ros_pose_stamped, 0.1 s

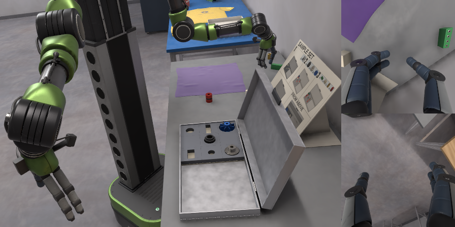R 529 -682 286, 0 0 -100, 100 0 0, 126, tips 0 -75 146, 12 74 147, -12 74 147. L 418 534 100, 1 2 -100, 19 98 2, 36, tips 0 27 145, 12 -26 146, -12 -26 146. Base. Camera 1095 -836 778, -61 59 -53, 74 66 -12
right_pose: {position: {x: 0.5287, y: -0.6823, z: 0.2857}, orientation: {x: -0.707, y: -0.707, z: 0.000, w: 0.002}}
right_gripper: {position: 0.1261}
right_thumb: {thumb_x: 0.0000, thumb_y: -0.0748, thumb_z: 0.1456}
right_index: {index_x: 0.0115, index_y: 0.0736, index_z: 0.1467}
right_middle: {middle_x: -0.0115, middle_y: 0.0736, middle_z: 0.1467}
left_pose: {position: {x: 0.4178, y: 0.5341, z: 0.0996}, orientation: {x: 0.096, y: 0.995, z: 0.010, w: 0.002}}
left_gripper: {position: 0.0356}
left_thumb: {thumb_x: 0.0000, thumb_y: 0.0269, thumb_z: 0.1452}
left_index: {index_x: 0.0115, index_y: -0.0257, index_z: 0.1464}
left_middle: {middle_x: -0.0115, middle_y: -0.0259, middle_z: 0.1463}
base: {forward: 0.0000, left: 0.0000, turn_left: 0.000}

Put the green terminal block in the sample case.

right_pose: {position: {x: 0.5287, y: -0.6822, z: 0.2859}, orientation: {x: -0.707, y: -0.707, z: 0.000, w: 0.002}}
left_pose: {position: {x: 0.4093, y: 0.6175, z: 0.0985}, orientation: {x: 0.013, y: 1.000, z: 0.006, w: 0.000}}
left_gripper: {position: 0.0359}
left_thumb: {thumb_x: 0.0000, thumb_y: 0.0264, thumb_z: 0.1453}
left_index: {index_x: 0.0115, index_y: -0.0253, index_z: 0.1463}
left_middle: {middle_x: -0.0115, middle_y: -0.0252, middle_z: 0.1462}
base: {forward: 0.0000, left: -0.0002, turn_left: 0.000}
